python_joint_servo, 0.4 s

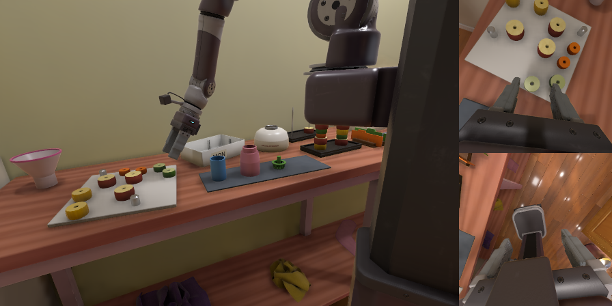R joints -13 4 18 127 0 31 13, 326 -123 1108, 0 0 -100, 0 -100 0, 94. L joints 83 37 42 83 -84 30 -34, 3 626 943, -47 28 -84, 51 86 1, 57. Torso joints 829. Base. Camera -460 147 1141, 82 48 -31, 49 -87 -5
right.servo_j([-0.234, 0.076, 0.308, 2.212, 0.002, 0.546, 0.232])
right.gripper.move(0.094)
left.servo_j([1.445, 0.637, 0.732, 1.453, -1.470, 0.526, -0.592])
left.gripper.move(0.057)
torso.move(0.829)
base.move(0.000, 0.000, 0.000)

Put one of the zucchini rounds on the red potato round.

right.servo_j([-0.235, 0.076, 0.308, 2.213, -0.001, 0.546, 0.235])
left.servo_j([1.472, 0.678, 0.736, 1.409, -1.496, 0.525, -0.585])
